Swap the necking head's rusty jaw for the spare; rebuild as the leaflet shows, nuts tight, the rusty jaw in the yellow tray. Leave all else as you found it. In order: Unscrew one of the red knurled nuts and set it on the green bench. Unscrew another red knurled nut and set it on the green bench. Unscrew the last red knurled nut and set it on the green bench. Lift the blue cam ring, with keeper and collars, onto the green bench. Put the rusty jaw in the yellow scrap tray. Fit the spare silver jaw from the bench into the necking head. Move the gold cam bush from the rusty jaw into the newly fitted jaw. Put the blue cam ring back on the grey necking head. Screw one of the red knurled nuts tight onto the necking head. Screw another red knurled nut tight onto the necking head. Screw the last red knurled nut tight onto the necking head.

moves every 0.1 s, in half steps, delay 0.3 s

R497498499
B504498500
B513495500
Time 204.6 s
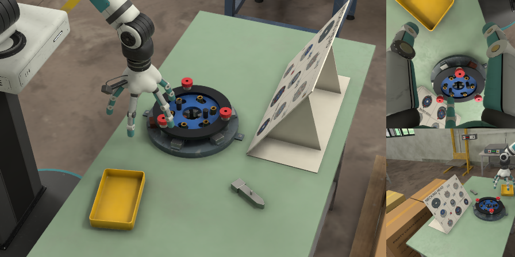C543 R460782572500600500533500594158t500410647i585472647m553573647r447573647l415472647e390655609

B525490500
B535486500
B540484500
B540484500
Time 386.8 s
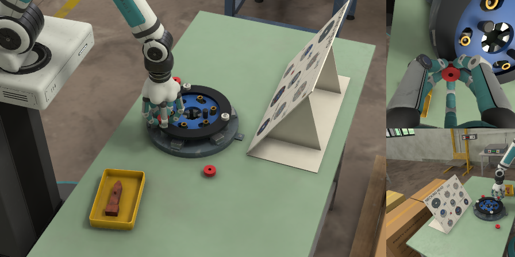C543 R472806590500600499561499421027t500479646i520493646m513518646r488518646l480493646e418657601

R497496499500602500500
R497498499500602500500
R497498499500602500500
R497496499500602500500
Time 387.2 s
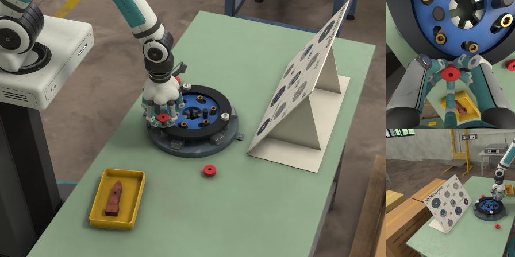C543 R472806590500600500497500400027t500479646i521493646m513518646r487518646l480493646e418657600

R497498499500602500500
R497498499499602498500
R497498499499596498500
R497498499500560500500
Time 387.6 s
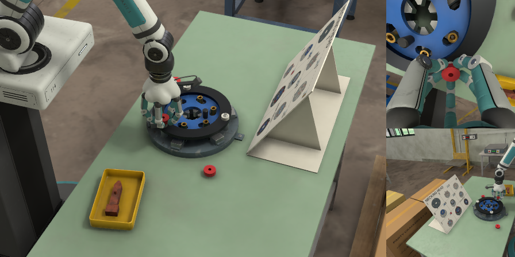C543 R472806590500600500427500432027t500479646i521493646m513518646r487518646l480493646e418657600

hold
hold
hold
R497496499500498500500t500508496i489505494m494490494r507490494l511505494
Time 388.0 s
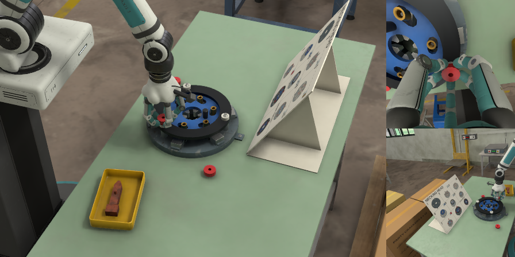C543 R472806590500600500400500499027t500479646i521493646m513518646r487518646l480493646e418657600

R497496499500496500500t500501500i499500500m500499500r500499500l501500500
R497498499500494500500t500499500i501500500m501500500r500501500l499500500
R497498499502494499500m501500500
R497498499502494499500t500499499i500500499m500500499r500500499l500500499
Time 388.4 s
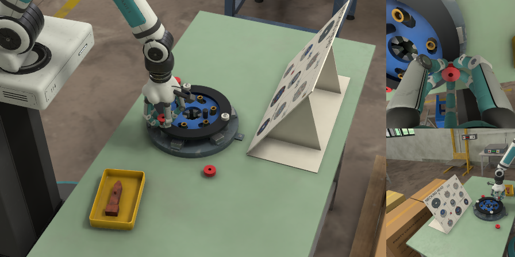C543 R472806590500600500400500500027t500479646i521493647m513518646r487518646l480493647e418657600

R497498499500488500500i500500499m500501499r499500499l499500499
R497498499499452498500t500496499i504499499m502503499r497503499l496499499
R497498499499416498500t500496500i504498500m503503500
R497498499500400500500t500497500i503499500l497499500
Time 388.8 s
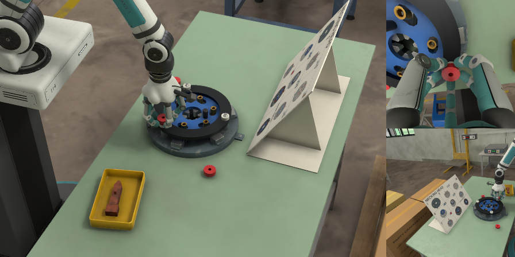C543 R472806590500600500400500495032t500477646i523492647m514519647r486520647l478492647e418657600

R497498499500396500500m501501501
R497498499500396500500
R497498499500398500500
R497498499500398500500t500499501r500500501
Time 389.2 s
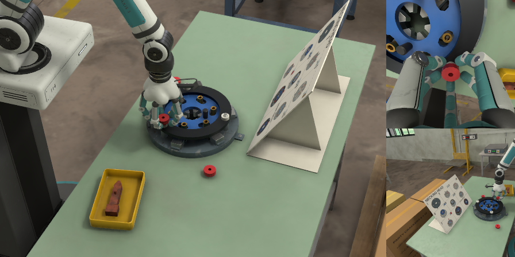C543 R472806590500600500423500436039t500473646i526491646m516522646r484522646l474491646e418657600

R497498499500396500500
R497498499500396500500
R497500499500398500500
R497500499500398500500
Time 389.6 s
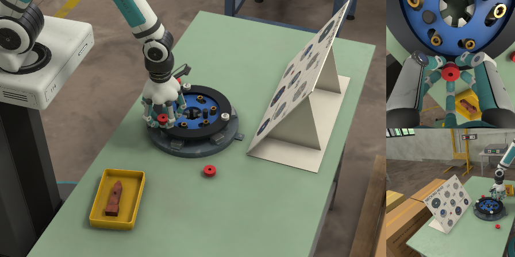C543 R472806590500600500481500402040t500473646i526491646m517523647r483523646l474491646e418657600

R497498499500396500500
R497498499500396500500
R497498499500396500500
R497498499500396500500
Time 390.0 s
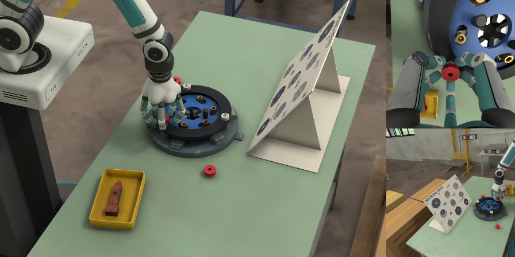C543 R472806590500600500565500424040t500472647i526491646m517523647r483523647l474491646e418657600

R497498499500398500500
R497498499500398500500
R497498499500396500500
R497498499500396500500
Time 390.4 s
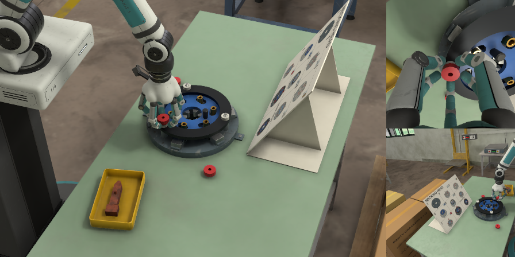C543 R472806590500600500600500494040t500472647i526491646m517523647r483523647l474491646e418657601

R497498499500398500500
R497498499500398500500
R497498499500396500500
R497498499500396500500
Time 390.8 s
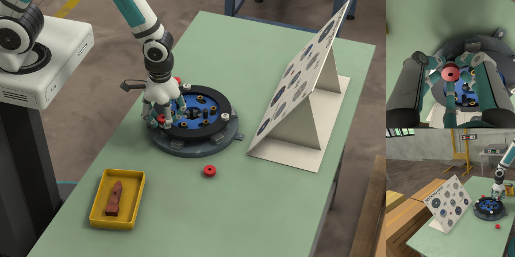C543 R472806590500600500581500559040t500472647i526491646m517523647r483523647l474491646e418657600

R497498499500396500500
R497498499500396500500
R497500499500398500500
R497500499500398500500
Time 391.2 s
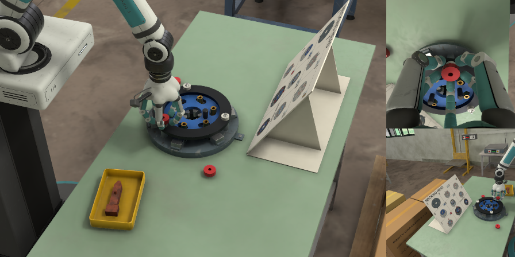C543 R472806590500600500504500600040t500472647i526491646m517523647r483523647l474491646e418657600

R497498499499396498500
R497498499501396497500
R497498499500424500500
R497498499500468500500
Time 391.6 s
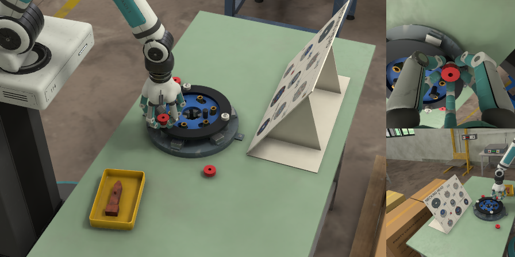C543 R472806590500600500432500573040t500472647i526491646m517523647r483523647l474491646e418657600

hold
R497498499500500500500
hold
Rt500501500m499499500r501499500
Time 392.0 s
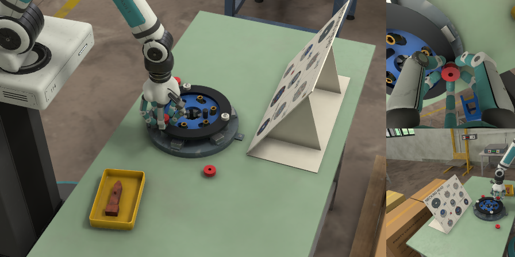C543 R472806590500600500407500537040t500472647i526491646m517523647r483523647l474491646e418657600

Rt500504500i497501501m497496500r503496500l502501501
R497498499500502500500t500508500i494502501m495494500r505494500l506502501
R497498499500530500500t500505500i491503500m497495500r503495500l509503500
R497498499500572500500t500506500i494502500m496495500r504495500l506502500
R497498499502596499500t500502499i497501499m498497499r502497499l503501499
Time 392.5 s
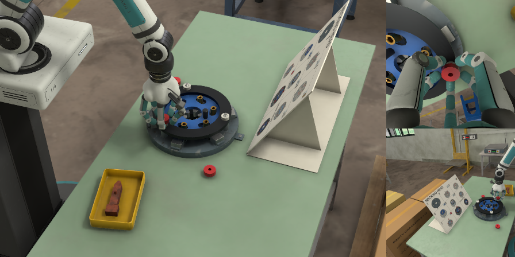C543 R472806590500600500407500537038t500473647i526491647m516522647r484522647l474491646e418657600

R497500499502600499500t500509496i489504494m492490494r507490494l511504494
R497500499500602500500t500514492i481507488m487483488r512483488l519507488
R497500499500602500500t500518490i477508485m485480485r514479485l523508485
R497498499500602500500t500517491
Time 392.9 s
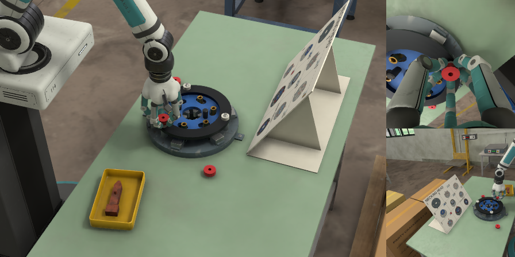C543 R472805590500600500433500574030t500478648i522492648m514518648r487519648l478492648e418657600

R497498499500602500500t500516491r513480486l522508487
R497498499500602500500
R497498499500602500500
R497498499500602500500
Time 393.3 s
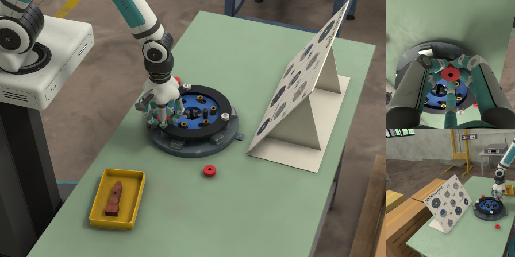C543 R472806590500600500505500600027t500479647i520493647m513517647r488518647l479493647e418657600

R497498499500602500500
R497498499500602500500
R497498499500604500500i479509487
R497498499500604500500
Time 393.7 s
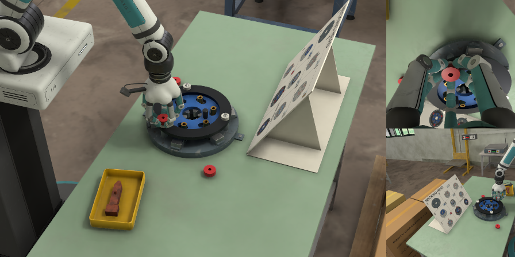C543 R472806590500600500574500567027t500479646i520493647m513517647r488518647l480493647e418657600

R497498499502602499500
R497498499502602499500
R497498499500602500500
R497498499500602500500
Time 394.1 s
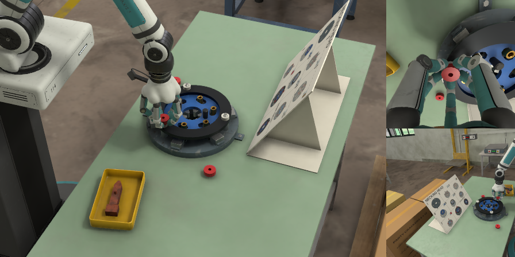C543 R472806590500600500600500494027t500479646i520493647m513518647r488518647l480493647e418657600

R497498499500602500500
R497498499500602500500
R497498499500602500500i479509487r512479486l521508487
R497498499502602499500
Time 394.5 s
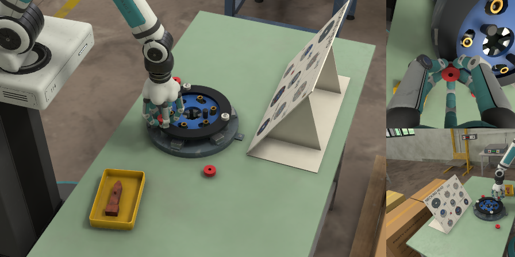C543 R472806590500600500567500426027t500479646i520493647m513518647r488518647l480493647e418657600

R497498499502602499500
R497498499500602500500
R497498499500602500500
R497498499500602500500
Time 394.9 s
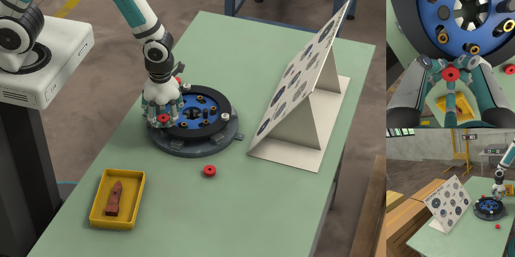C543 R472806590500600500495500400027t500479646i520493647m513518647r488518647l479493647e418658600

R497498499500602500500
R497498499500602500500
R497498499499602498500
R497498499499576498500
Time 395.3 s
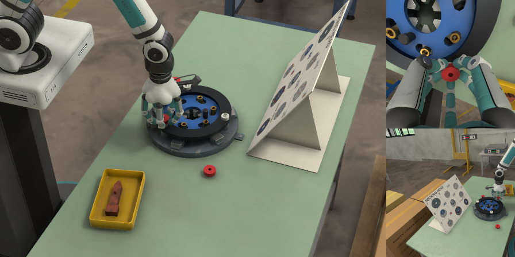C543 R472806590500600500426500433027t500479646i520493647m512518647r488518647l479493647e418658600

R497498499500534500500
hold
hold
R497498499500496500500t500511495i485507492m490485491r509485491l515507492
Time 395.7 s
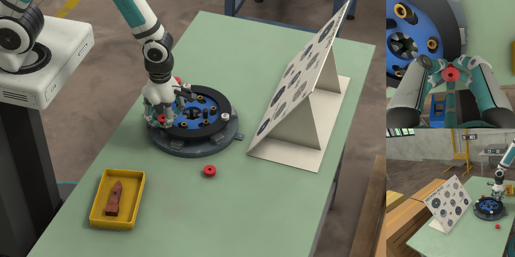C543 R472806590500600500400500497027t500479646i520493647m512518647r488518647l479493647e418658600

R497498499500494500500t500503499i495502498m497495498r503495498l505502498
R497498499499494498500t500499500i500499500m501500500r500501500l499500500
R497498499499494498500i501500500
R497498499500494500500t500499499m500500499r500500499
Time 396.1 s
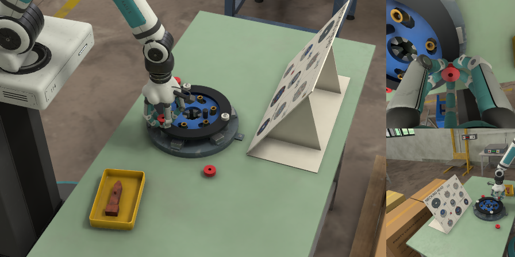C543 R472806590500600500400500500027t500479646i520493647m512518647r487518647l479492647e418658600

R497500499500488500500i501500499m500500499r500500499l500500499
R497500499502454499500t500497499i503499499m502502499r498502499l497499499
R497498499500416500500t500495500i505498499m504504499r497504499l495499499
R497498499500400500500m504504500r497504500
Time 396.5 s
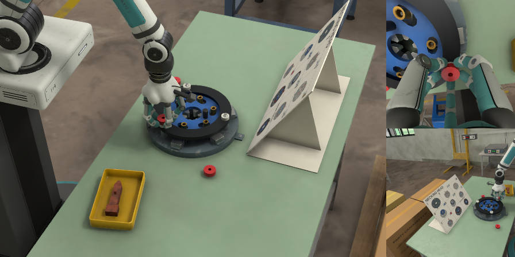C543 R472806590500600500400500496031t500477647i522492647m514519648r486519647l477492647e418657600

R498498501500396500500t500498500i502499500m502502500r498502500l498500500
R497498499500396500500
R497498499500396500500
R497498499500398500500
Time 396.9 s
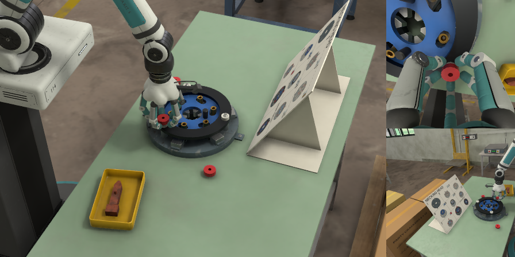C543 R472806590500600500417500444039t500472646i526491646m516522646r484522646l474491646e418658600

R497498499500398500500
R497498499500396500500
R497498499502396499500
R497498499502396499500
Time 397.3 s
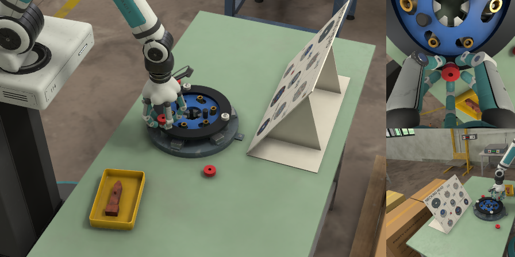C543 R472806590500600500472500404041t500472646i527491646m517523646r483523646l473491646e418658600

R497498499500396500500
R497498499500398500500
R497498499500398500500
R497500499499396498500
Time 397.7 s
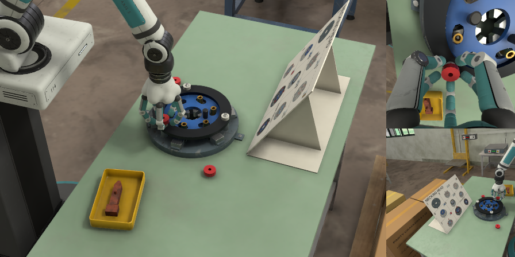C543 R472806590500600500557500418041t500472646i527491646m517523646r483523646l473491646e418657600

R497500499499396498500
R497498499500398500500
R497498499500398500500
R497498499500396500500
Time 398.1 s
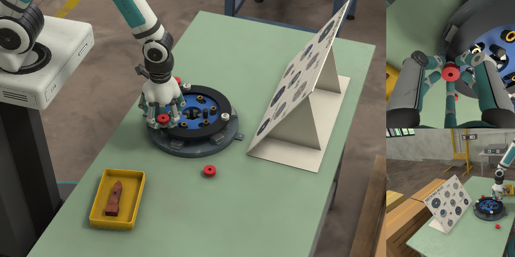C543 R472806590500600500599500484041t500472646i527491646m517523646r483523646l473491646e418657600

R497498499500396500500
R497498499500396500500
R497498499499396498500
R497498499499398498500
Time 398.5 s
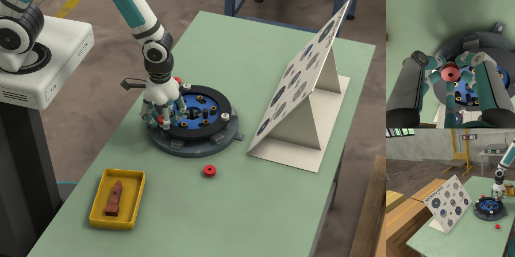C543 R472806590500600500581500559041t500472646i527491646m517523646r483523646l473491646e418657600

R497498499500398500500
R497498499500396500500
R497498499499396498500
R497498499499396498500
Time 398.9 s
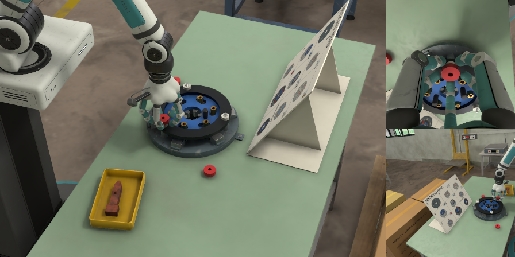C543 R472806590500600500524500597041t500472646i527491646m517523646r483523646l473491646e418657600

R497498499500398500500
R497500499500398500500
R497500499500424500500
R497498499500466500500
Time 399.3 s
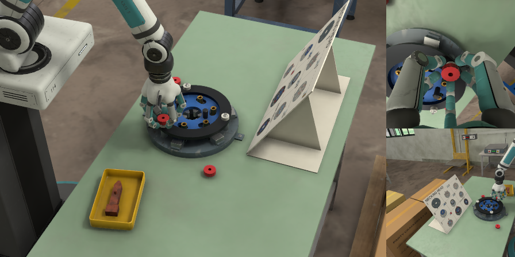C543 R472806590500600500439500579041t500472646i527491646m517523646r483523646l473491646e418657600

hold
hold
Rl499500500
R497498499499502498500t500503500i497501500m498497500r502498500l503501500
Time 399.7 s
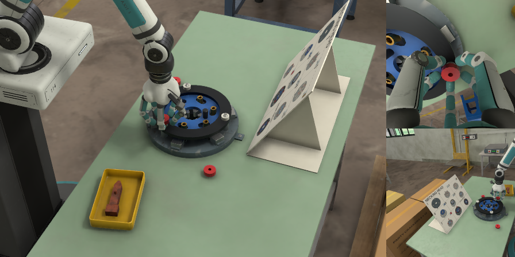C543 R472806590500600500407500538041t500472646i527491646m517523646r483523646l473491646e418658600

R497498499499510498500t500506500i494503500m496494500r504495500l506502500
R497498499500546500500t500509500i491503500m494492500r506492500l509503500
R497498499500584500500t500502500i497501499m498497499r502497499l503501499
R497498499500600500500t500508496i488504494m492490494r507490494l512504494
R497500499500602500500t500515491i478508486m486481486r514481486l521507487
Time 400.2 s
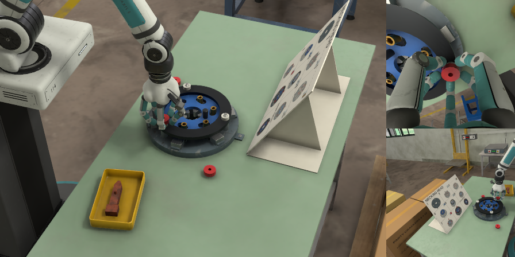C543 R472806590501600500408501540036t500475646i524492646m515521647r485521646l475492646e418657600

R497498499502602499500t500520488i473509482m483477482r517477482l526509482
R497498499502602499500t500518489l525508483
R497496499500602500500r515478483
R497496499500602500500l524508484
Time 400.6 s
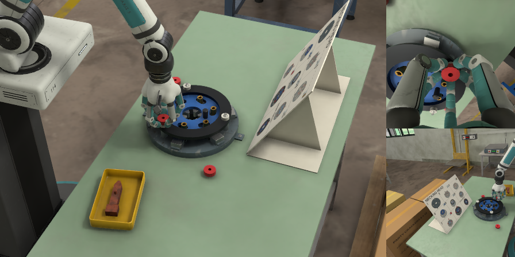C543 R472806590500600500456500590028t500478646i521493646m513518646r487518646l479493646e418658600

R497496499500602500500
R497496499500602500500
R497496499500602500500
R497496499500602500500
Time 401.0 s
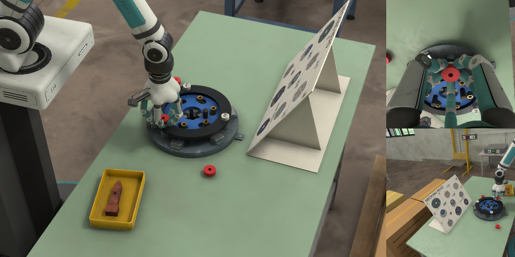C543 R472806590500600500532500595027t500479645i521494646m513517646r488518645l480493645e418658600

R497496499500602500500
R497496499500602500500
R497496499500602500500
R497496499499602498500m484478483r514477483
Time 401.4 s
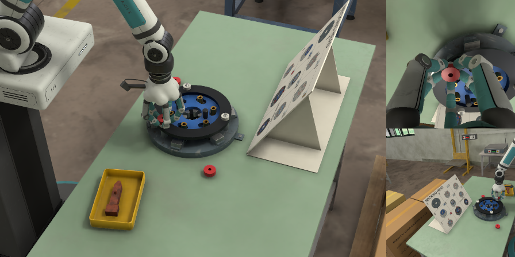C543 R472806590500600500585500553027t500479645i521494646m513517646r488518645l480493645e418658600

R497496499499602498500
R497496499502602499500
R497496499502604499500
R497496499500604500500
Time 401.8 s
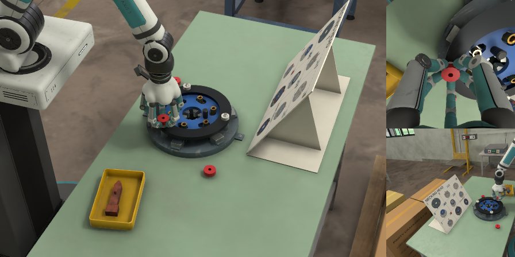C543 R472806590500600500595500468027t500479645i521494646m513517646r488518645l480493645e418658600

R497496499500602500500
R497496499500602500500
R497494499500602500500
R497494499500602500500
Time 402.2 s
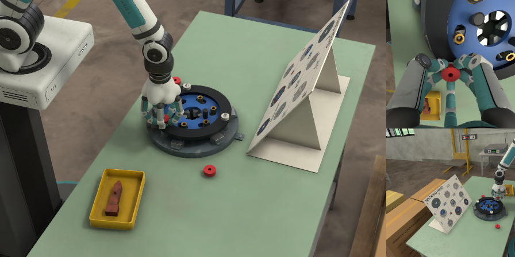C543 R472806590500600500544500410027t500479645i521494646m513517646r488518645l480493645e418658600

R497496499500602500500i474507483r514477483l524509485
R497494499500602500500
R497494499500602500500
R497494499499602498500
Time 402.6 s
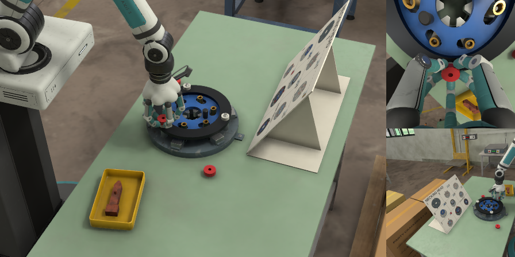C543 R472806590500600500467500405027t500479645i521494646m513517646r488518645l480493645e418658600

R497494499499602498500
R497494499502596499500
R497494499502560499500
R497494499500520500500i474509483r512476484
